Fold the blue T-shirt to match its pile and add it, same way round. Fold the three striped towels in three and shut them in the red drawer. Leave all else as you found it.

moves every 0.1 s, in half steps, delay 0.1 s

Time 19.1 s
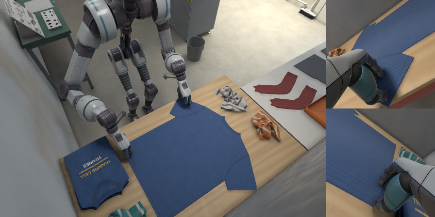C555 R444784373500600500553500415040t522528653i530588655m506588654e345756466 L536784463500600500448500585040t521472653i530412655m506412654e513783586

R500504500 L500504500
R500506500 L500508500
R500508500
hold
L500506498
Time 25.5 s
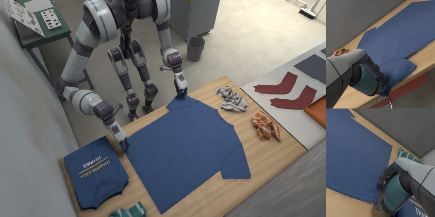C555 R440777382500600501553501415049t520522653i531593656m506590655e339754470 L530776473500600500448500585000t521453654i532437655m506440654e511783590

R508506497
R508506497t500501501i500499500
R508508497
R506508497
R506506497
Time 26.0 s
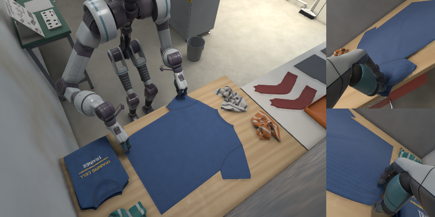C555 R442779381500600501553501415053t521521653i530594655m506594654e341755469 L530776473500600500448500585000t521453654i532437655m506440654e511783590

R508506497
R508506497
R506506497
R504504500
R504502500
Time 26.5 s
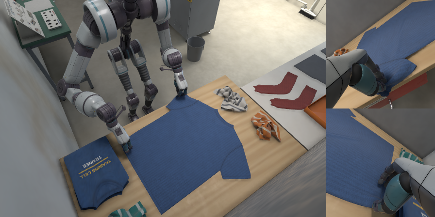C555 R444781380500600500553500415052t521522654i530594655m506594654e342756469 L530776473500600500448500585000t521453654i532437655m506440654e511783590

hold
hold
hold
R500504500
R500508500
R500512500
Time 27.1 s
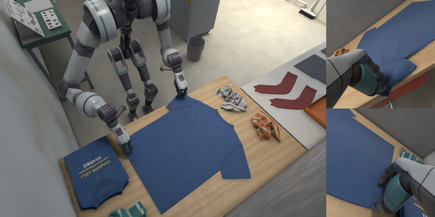C555 R444781380500600500553500415052t521522654i530594655m506594654e343756469 L530776473500600500448500585000t521453654i532437655m506440654e511783590

R500512500
R500512500
R500512500
R500510500
R500508500
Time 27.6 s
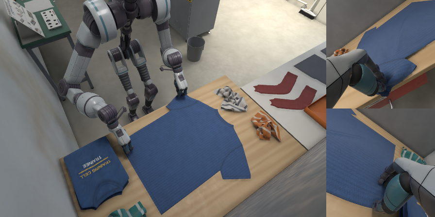C555 R444784380500600500553501415052t521522654i530594655m506594654e343757470 L530776473500600500448500585000t521453654i532437655m506440654e511783590

hold
Rt501500499
hold
Rm500501500
R498508502i499501500
Rt500501500i500498500m500499500
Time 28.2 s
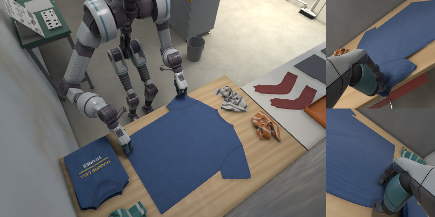C555 R444784380500600500553500415052t522522653i530594655m506594654e343757470 L530776473500600500448500585000t521453654i532437655m506440654e511783590

Rt500504500i500495500m500496500
R500508500
Rt500504500i500495500m500496500
Rt500503500i500495500m500496500
Rt500503500i500495500m500496500
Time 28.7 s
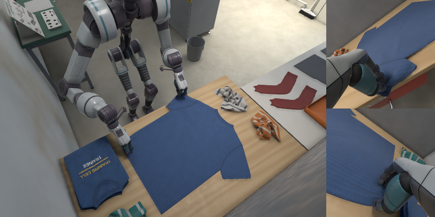C555 R445784380501600499553499415044t522526653i530591655m506590654e343757471 L530776473500600500448500585000t521453654i532437655m506440654e511783590

Ri500494500m500496501
Rt500503501i500494500m500496501
Rt500503500i500494500m500495500
Rt500504500i500494499m500494499
Rt500505500i500493500m500494500
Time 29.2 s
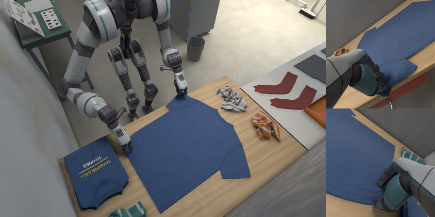C555 R445784380501600500553499415035t522529653i530585655m506583655e343757471 L530776473500600500448500585000t521453654i532437655m506440654e511783590

Rm500495500
Rt499505500i500495500m500495500
Rt499505500i500493500m500494500
Rt499505500i500493500m500495500
Rt500505500i500498500m500495500
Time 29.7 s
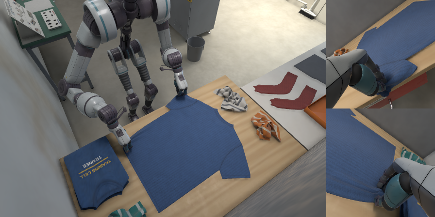C555 R445784380501600500553499415022t521535653i530578655m506576655e343757471 L530776473500600500448500585000t521453654i532437655m506440654e511783590

Rt500506500i500500499m500494500
Rt500506500m500494500 Lm501509495
Rt500506500m500494500
Rt500506499m500494499
Rt500506499m500494499 Lt503469487
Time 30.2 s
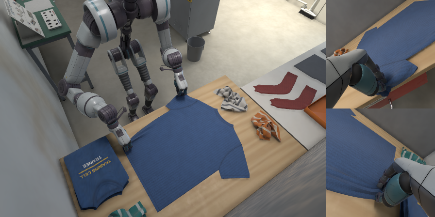C555 R445784380500600500553500415008t522543654i530576654m506567655e343757471 L530776473500600500448500585000t522453654i532437655m507439654e511783590

Rt500506499m500500499
Rt500505500
Rt500506500
Rt500506500
Rt500507499
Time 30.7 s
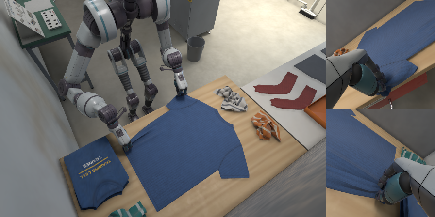C555 R444784380500600500553500415005t522547654i530576654m506568654e343757471 L530776473500600500448500585000t522453654i532437655m507439654e511783590

Rt500504499m500499500
Rt501514495i500493498m500496498
Rt502524491i500486496m500492497
Rt503531487i499482494m501490495
Rt503530487
Rm501489495
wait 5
R498504500
R498498498
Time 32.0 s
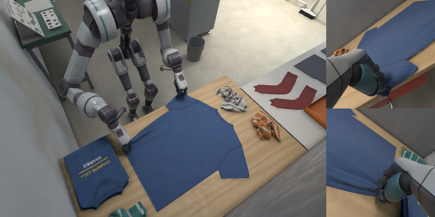C555 R445784380500600500553500415001t522550654i529574654m506569655e343757470 L530776473500600500448500585000t522453654i532437655m507439654e511783590

R500490498
R500482498
R500478500
R500476500
R502476500
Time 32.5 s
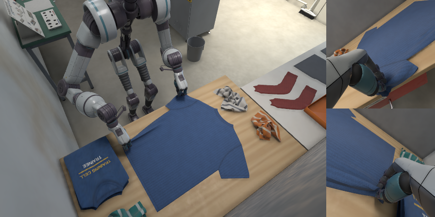C555 R444781380500600500553500415001t521550654i529573654m506569655e343756469 L530776473500600500448500585000t522453654i532437655m507439654e511783590

R502478498
R500484498
R500490500
R500494500
hold
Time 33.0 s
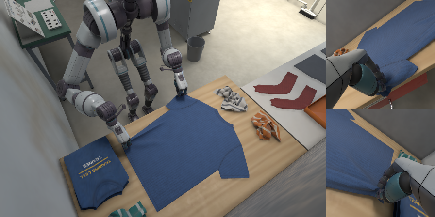C555 R445776380500600500553500415001t521550654i529573654m506569655e343755467 L530776473500600500448500585000t522453654i532437655m507439654e511783590

hold
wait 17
R500498500 L502492496
R502496498 L505482491
R504492496502500502500 L509470487
R503492494 L510464483e524498458
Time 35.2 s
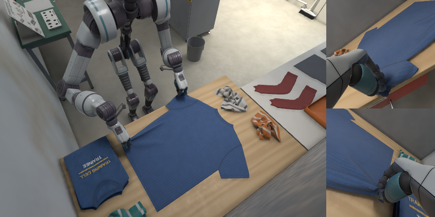C555 R445775379500600500553500415001t521550654i529573654m506569655e343755466 L531774472500600500448500585000t522453654i532437655m507439654e511783588

R505490491502500502500 L514458477e550492453
R505488491504500502500 L518456472e570488449
R507486491504500502500 L521456470e561488440
R507486489504500504500 L521458466502500502500e540490434
R507486485504500504500 L523458464
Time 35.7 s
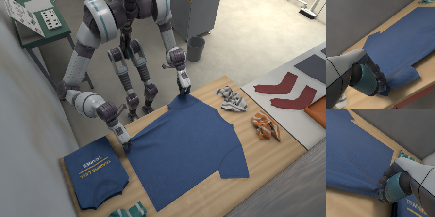C555 R446773378498600503553504415001t521550654i529573654m506569655e345754461 L535763466500600500448500585000t522453654i532437655m507439654e524781575

R508484483506500503500 L523458464502500502500
R511486485506500503500 L525464464502500502500e547480439
R511484485506500503500 L527466461502500502500e565470446
R510488483506500503500 L530470459504500502500e555470447
R512488483506500503500 L530476457504500504500e531476445
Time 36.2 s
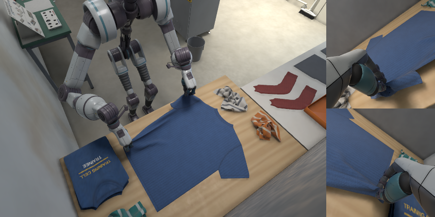C555 R448769374495600508552510415001t522550654i529573654m506569655e350752454 L541753456499600502448497585000t522453654i532437655m507439654e535776559

R512494481506500503500 L528484453e519482450
R510498481506500503500 L530492451502498502500
R510498483506500503500 L532496451504498502500
R511498485506500503500 L532498451504500504500e533472465
R511500485507498505500 L532500451504500504500e550466475
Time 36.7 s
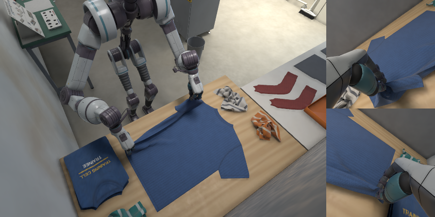C555 R451767369491599514552517416001t522550654i529573654m506569655e356750446 L549749444496600506447493585000t522453654i532437655m507439654e541771545

R511500485507498505500 L534500453502498502500e542468472
R511502485506498503500 L534502453502498502500
R508500483506500503500 L532500451504498504500
R508500483506500503500 L532498451
R511502485507500505500 L532504451504500502500
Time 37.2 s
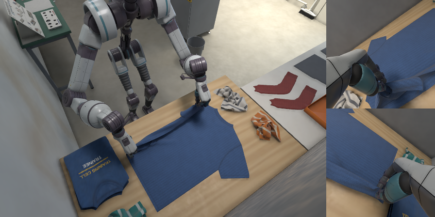C555 R454767366487597520552524418001t522550654i529573654m506569655e362748440 L557750431493599511447487584000t522453654i532437655m507439654e550763535

R511506487507500505500 L530514453504500504500e526472476
R509510487509500505500 L530520455504500504500e537468487
R509514487508500503500 L531530461e527476491
R507516487506500503500 L527536463502500502500e509488489
R505520489504500504500 L523540466502500504500e501494486
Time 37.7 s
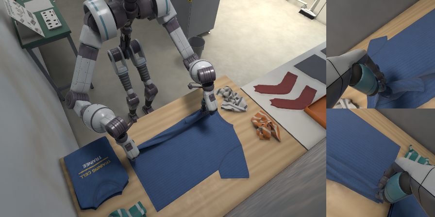C555 R456769362483595526551531420001t522550654i529573654m506569655e369747436 L564753420490598516448482583000t522453654i532437655m507439654e556755528

R505518489506500503500 L521542466504500504500
R505518491506500503500 L519546468504500504500
R505518493504500504500 L519546470504498504500
R504520496504500504500 L518548472504500504500
R502516496504500504500 L516550476506500503500e511486491
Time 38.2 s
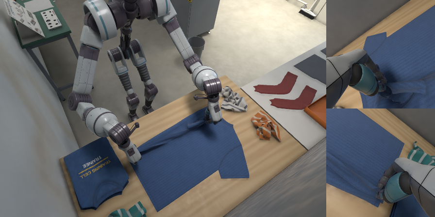C555 R457774360480593532550538422000t522550654i529573654m506569655e373747434 L571765410486597521448475582000t522452654i532437655m507439654e555753523

R502514496504500504500 L512548481504500502500e524480500
R502514498 L513544485504500502500e518486500
R500512500502500502500 L507534489502500502500
R498510502 L503526494502500502500
R500502500 L502510498
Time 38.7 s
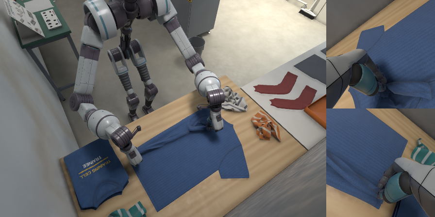C555 R458778359477591535549542423000t522550654i529573654m506568655e375747433 L574777405484595526449469581000t522452654i532437655m507439654e558750521

L500504500
hold
hold
hold
hold
R500500500502500500500
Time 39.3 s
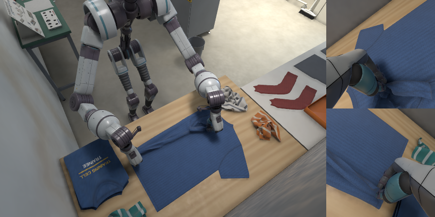C555 R458779359477591535549542423000t522550654i529573654m506568655e375747433 L574778405484595526449469581000t522452654i532437655m507439654e558750521

hold
hold
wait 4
Rt503525489i500488495m500492496 Lt503474489i497517493m499506496
Rt501505496i501501499m500506499 Lt501494496i498498499m499490500
Rt500481500i501516501m500521500 Lt500519500i499480501m499474501
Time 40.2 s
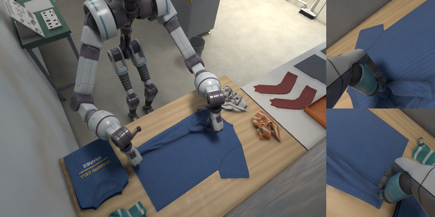C555 R458779359477590536549543424001t522549654i529573653m505569655e376747433 L574778405484595526449469581000t521452654i532436655m506439654e558750521

Rt500476500i501521501m501517499 Lt500526501i499471500m500467503
Rt499470501i500519501m501517500 Lt500528501i499473499m500477500
Rt500484500i500509500m500510500 Lt500513500m500489499
Rt500494500i500502501 Li500495499
Li500499500
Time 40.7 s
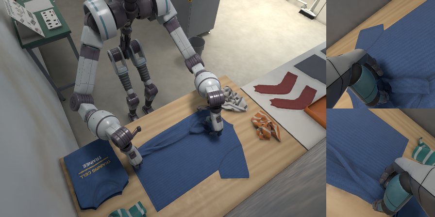C555 R458779359477590536549543424052t521521653i530595654m506593654e376747433 L574778405484595526449469580052t521479653i530406654m505406655e558750521

Ri500499500
hold
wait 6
R500502500498500500500 L502500498
R500502498496500498500 L504500496498500498500
R502502496493500495500 L503502494494500499500
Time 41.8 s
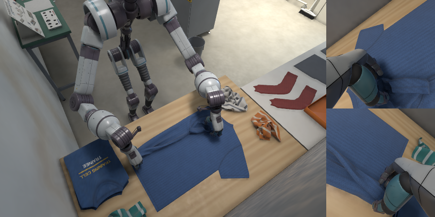C555 R458779359477591535549542423052t521522653i530594655m506594654e375747433 L574778405484595526449469581053t521479654i530406654m505405655e558750521

R503502494489500493500 L505502491492500497500
R505502491487500493500 L507502489491500495500
R507502487485500491500 L509504485491500493500
R507504485485500489500 L510506483491500493500
R509504485485500489500 L510504483489500493500
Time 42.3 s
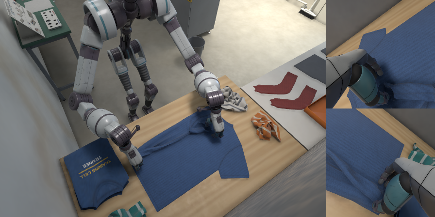C555 R459780357483595526551530420052t521522653i530594655m506595654e373749436 L576779401488597519448477582053t521479654i530406654m505405655e557751522

R511504485485500489500 L510500481489500493500
R510504483485500491500 L512500481489500493500
R512502479485500491500 L514500479489500495500
R514502477487500491500 L516502476489500495500
R516504474489500493500 L516500474491500495500
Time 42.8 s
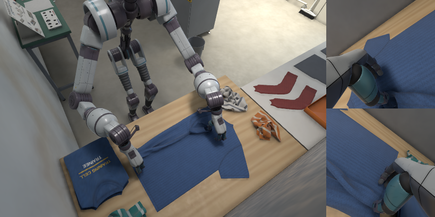C555 R463780351492599513553515417052t521522653i530594655m506595654e371751439 L580780396493599510447488584053t521479654i530406654m505405655e557751522

R516504472489500493500 L514498475491500495500
R516502472489500493500 L514500475491500495500
R516502474489500495500 L514502477491500495500
R518500474489500495500 L514498479491500495500
R518500474489500493500 L514498481491500495500
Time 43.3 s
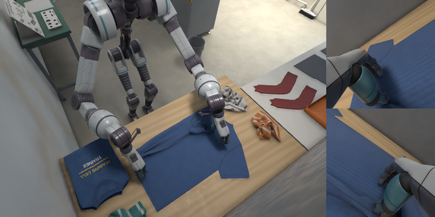C555 R467781344497600504554505416052t521522653i530594655m506595654e373752439 L584779389498600503447496585053t521479654i530406654m505405655e557750520

R516496474491500495500 L514496481491500495500
R516490476493500495500 L512490481493498495500
R516482478494500497500 L512484483494498497500
R512478483496500496500 L511480487496500496500
R511474485496500498500 L509476491496500498500
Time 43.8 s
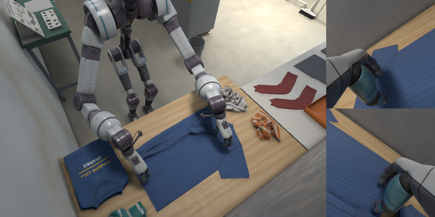C555 R472778337501600498554497416052t521522653i530594655m506595654e377752438 L587777384502600497446503584053t521479654i530406654m505405655e556749518

R511472485496500498500 L505474491496500498500
R509470487496500498500 L505474491496500498500
R507470487496500498500 L505472491
R507470489 L503472494498500498500
R505472491498500498500 L502474496496500496500
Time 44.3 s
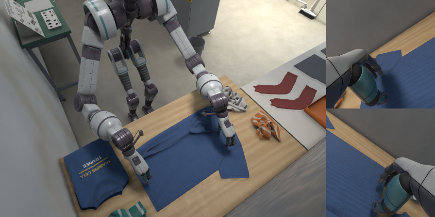C555 R474771333503600494554494416052t521522653i530594655m506595654e380750435 L589770381503600494446506584053t521479654i530406654m505405655e558747516

R503478494498500498500 L502482500
R504484496498500498500 L502486500
R502488498 L500488498
hold
L500500500
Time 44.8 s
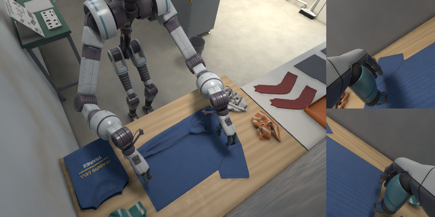C555 R475766332504600493554492416052t521522653i530594655m506595654e381749433 L589766381504600493446509584053t521479654i530406654m505405655e558746516

hold
hold
L495500507t500495500i500503500m500504500e505502510
L487500515t500494500i500505500m500505500
L478500526t500494500m500505500
L471500531t500495500i500505500m500505500
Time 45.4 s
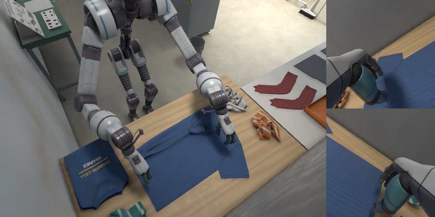C555 R475766332504600493554492416052t521522653i530594655m506595654e380749433 L588766383505600493446509584045t521474654i530409654m505409655e559746517

L467500537498498500500t500495500i500504500m500505500
L464502542t500495500i500504500m500505500
L464502544500498500500t500495500i500504500m500506500
L464500542t500495500i500504500m500505500
L462502542500498500500t500495500i500504500m500506500
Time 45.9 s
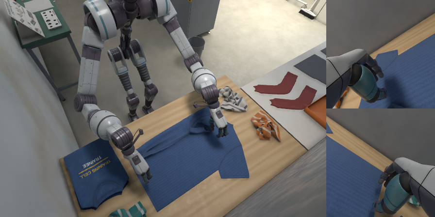C555 R475766332504600493554492416052t521522653i530594655m506595654e380749433 L579766393505599491445510583030t522467654i530416654m506417655e557754526

L462502542t500495500i500504500m500506500
L462502544500498500500t500495500i500504500m500506500e495518535
L464500544t500495500i500505500m500506500
L464504542500496498500t500494500i500505500m500506500
L464512542t500494500i500505500m500506500
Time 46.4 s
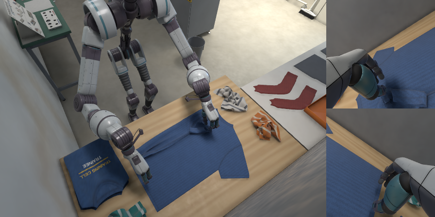C555 R475766332504600493554492416052t521522653i530594655m506595654e381749433 L569766405506599490444512582015t522459654i530422655m506426655e555760536

L463518540500496500500t499494500i500505500m500506500
L465522537498496500500t499494499i500505500m500506499
L471532533498496498500t500494499i500505500
L478540526500496498500t500495500i500505500m500503500
L489546513500496498500t500497500i500505500
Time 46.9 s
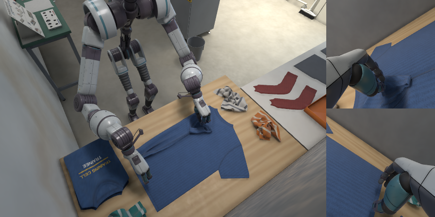C555 R475766332504600493554492416052t521522653i530594655m506595654e381749433 L560772414508599489441514579000t521450653i530430655m506435654e550766546

L496544502t500501500m501500500
L500536500t501494498i500505498m500502499
L500526500t502485495i500510496m500505498
L500514500t503474489i499516493m500508496e505500506
Lt502481492i499513495m501505497
